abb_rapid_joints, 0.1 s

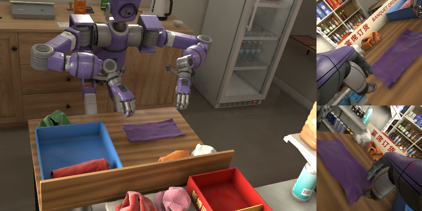R joints 120 48 -96 129 40 -63 70, 500 -53 88, 16 8 -98, 89 41 18, 22, tips 15 28 124, 21 65 125, 4 66 125, -13 66 121. L joints 107 78 -80 132 52 -50 45, 490 218 93, 16 -6 -98, -93 34 -17, 22, tips 15 -28 124, 21 -66 125, 4 -65 126, -13 -65 121. Torso joints 337. Base. Camera 1686 -533 927, -75 40 -52, 38 91 16
T_ROB_R: MoveAbsJ [120.5,47.7,-96.0,129.3,40.4,-62.9,70.1], vmax, fine, tool0;
T_ROB_R: g_MoveTo 22.4;
T_ROB_R: Set_thumb [14.9,28.1,124.4];
T_ROB_R: Set_index [21.1,65.1,125.2];
T_ROB_R: Set_middle [4.1,65.9,125.1];
T_ROB_R: Set_ring [-12.7,65.5,121.3];
T_ROB_L: MoveAbsJ [106.8,78.2,-80.4,131.6,52.3,-50.3,45.4], vmax, fine, tool0;
T_ROB_L: g_MoveTo 22.5;
T_ROB_L: Set_thumb [15.2,-28.1,124.2];
T_ROB_L: Set_index [20.6,-65.8,125.5];
T_ROB_L: Set_middle [3.9,-65.4,125.6];
T_ROB_L: Set_ring [-12.8,-65.4,121.1];
Set_torso [337.4];
Set_base [0.0,0.0,0.0];

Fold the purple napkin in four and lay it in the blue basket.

T_ROB_R: MoveAbsJ [121.0,47.0,-96.2,127.9,42.1,-61.4,67.5], vmax, fine, tool0;
T_ROB_R: g_MoveTo 30.1;
T_ROB_R: Set_thumb [14.9,22.1,124.4];
T_ROB_R: Set_index [21.1,71.1,125.2];
T_ROB_R: Set_middle [4.1,70.9,125.1];
T_ROB_R: Set_ring [-12.7,71.5,121.3];
T_ROB_L: MoveAbsJ [106.8,78.2,-80.4,131.5,52.4,-50.3,45.4], vmax, fine, tool0;
T_ROB_L: Set_thumb [15.1,-27.7,124.2];
T_ROB_L: Set_index [20.6,-65.6,125.5];
Set_base [-0.1,0.1,0.0];
